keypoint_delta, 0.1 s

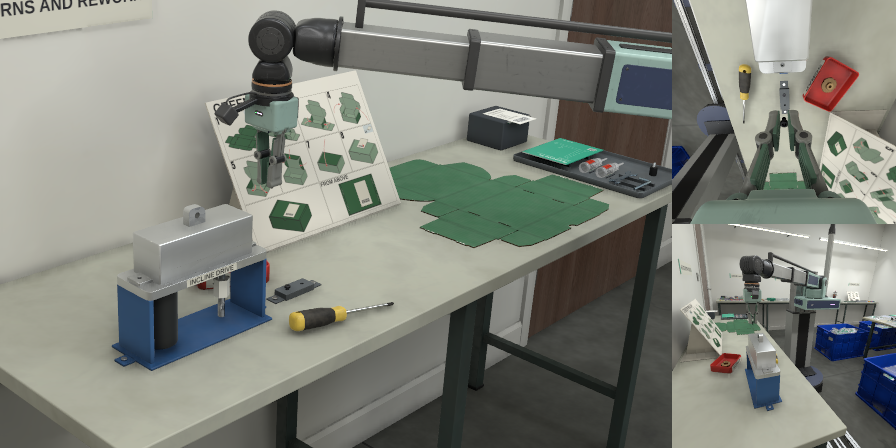R -80 569 1599, 0 100 0, -73 0 68, 9. Camera 1581, 2 38 93, 100 -5 0

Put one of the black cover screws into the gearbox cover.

R443485438492500507506500494
